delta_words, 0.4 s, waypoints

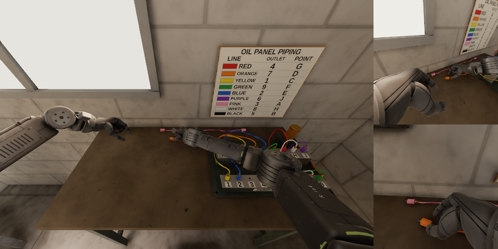R -59 541 498, -61 78 17, 27 0 96, 13, tips 13 22 104, 13 57 105, 5 37 62, -8 34 55, -18 33 50. L -244 393 370, 62 75 -21, -20 -11 -97, 17, tips 13 -19 104, 13 -60 105, 5 -37 63, -9 -33 56, -18 -33 50. Base. Head 0 42. Camera 570, 0 67 74, 100 0 0

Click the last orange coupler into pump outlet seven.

R left 10 down 21 away 3 cw 1 close 6t500503500i500496499m500500500r500500499l499500500 L right 0 open 1t500501500i500500500m500500500r500500500l500500500 B500500500
